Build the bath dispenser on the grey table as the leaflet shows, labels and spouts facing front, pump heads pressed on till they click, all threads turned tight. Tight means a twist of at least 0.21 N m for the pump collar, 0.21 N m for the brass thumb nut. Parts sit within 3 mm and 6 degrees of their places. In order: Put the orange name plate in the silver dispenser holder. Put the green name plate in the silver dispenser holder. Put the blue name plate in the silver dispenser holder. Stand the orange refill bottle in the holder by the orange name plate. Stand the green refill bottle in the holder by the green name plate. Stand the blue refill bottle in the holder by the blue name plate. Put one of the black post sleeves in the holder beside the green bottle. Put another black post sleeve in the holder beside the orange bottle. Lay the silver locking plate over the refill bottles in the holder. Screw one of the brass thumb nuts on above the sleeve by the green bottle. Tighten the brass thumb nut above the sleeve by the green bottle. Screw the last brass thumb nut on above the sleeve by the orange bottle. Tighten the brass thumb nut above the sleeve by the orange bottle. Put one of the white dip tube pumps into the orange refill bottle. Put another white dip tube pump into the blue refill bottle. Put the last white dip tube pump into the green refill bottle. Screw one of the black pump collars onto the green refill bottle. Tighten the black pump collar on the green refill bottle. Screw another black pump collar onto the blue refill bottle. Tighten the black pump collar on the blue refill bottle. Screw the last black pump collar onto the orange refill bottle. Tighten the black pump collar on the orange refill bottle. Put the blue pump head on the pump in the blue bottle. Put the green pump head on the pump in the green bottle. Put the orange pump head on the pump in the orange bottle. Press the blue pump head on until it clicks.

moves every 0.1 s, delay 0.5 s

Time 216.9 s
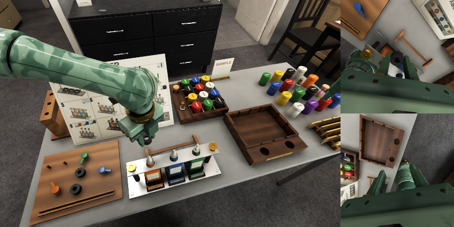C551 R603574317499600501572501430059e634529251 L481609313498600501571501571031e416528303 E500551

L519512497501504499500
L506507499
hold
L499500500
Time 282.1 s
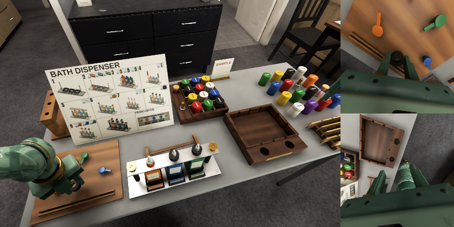C551 R603574317499600501572501430059e634529252 L422636285499600500571501570031e365551254 E500551

L558467511499514500500
L560471510500514500500
L558476510500514499500
L547488508500512499500
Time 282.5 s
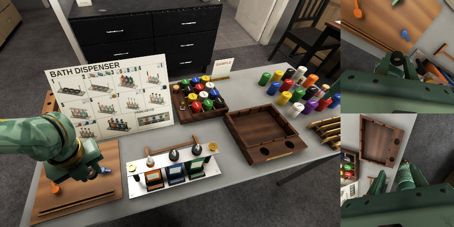C551 R603574317499600501572501430059e634529251 L443618289499600500582501557031e375548274 E500551

L534498506500508499500
L518503503501504499500
hold
hold
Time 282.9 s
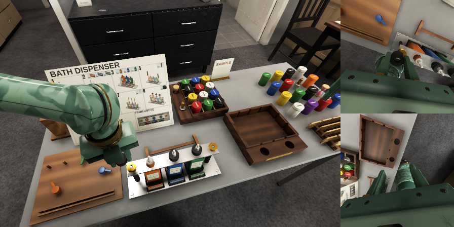C551 R603574317499600501572501430059e634529251 L467604294498600500592502539031e397539295 E500551

hold
hold
hold
L499507500499500500500
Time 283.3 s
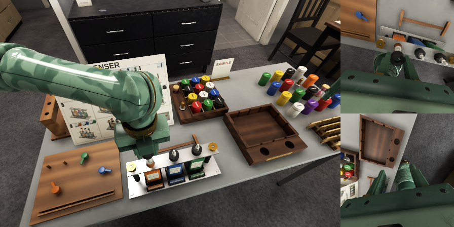C551 R603574317499600501572501430059e634529251 L482602297498600500596502527031e412537303 E500551

L499514499
L500517499
L500515500500500499500
L500512500
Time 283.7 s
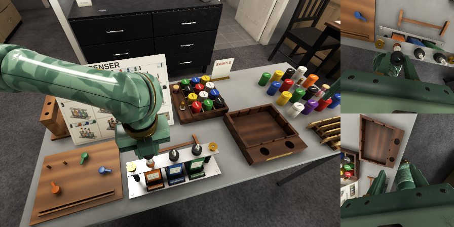C551 R603574317499600501572501430059e634529251 L482602297499600501596501527031e412538303 E500551

L500510499e499512499
L500510499
L500510500
L500509500
